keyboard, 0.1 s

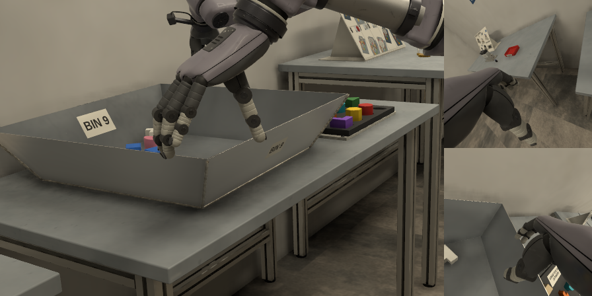R -73 251 1714, 0 100 -1, -8 1 100, 66, tips 15 6 124, 24 87 125, 5 87 125, -11 40 66, -27 37 59. L -23 193 763, 0 100 0, 97 0 26, 96, tips 15 12 123, 26 -105 124, 5 -106 125, -16 -106 122, -40 -102 103. Base. Camera 1149, -1 26 97, 100 6 0

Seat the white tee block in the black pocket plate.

R> a16 f8 s6 e1
